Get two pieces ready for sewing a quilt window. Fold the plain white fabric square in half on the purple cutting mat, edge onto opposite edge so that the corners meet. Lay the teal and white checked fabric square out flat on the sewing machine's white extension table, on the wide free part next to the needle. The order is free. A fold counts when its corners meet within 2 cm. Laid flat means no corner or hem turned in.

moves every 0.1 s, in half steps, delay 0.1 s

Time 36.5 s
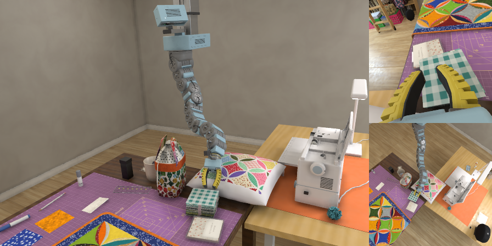C518 R520671532476557422405500530026e517636637

hold
hold
R499504497
R497508496
R497510496
R497510496
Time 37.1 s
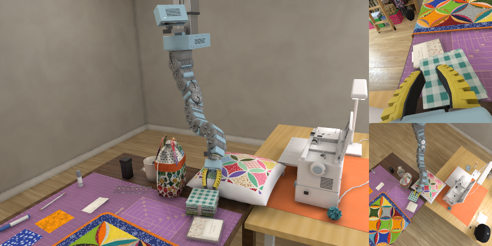C518 R519673532475557422405500530026e518636637

R498510495
R498508495
R498508495
R498508495
R498508495
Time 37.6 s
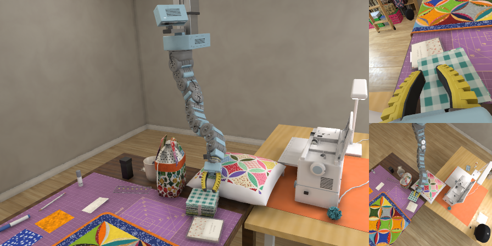C518 R519676530476557422405500530026e519636636

R497510496500502500500
R497510496
R498508495
R497508494
R498508495
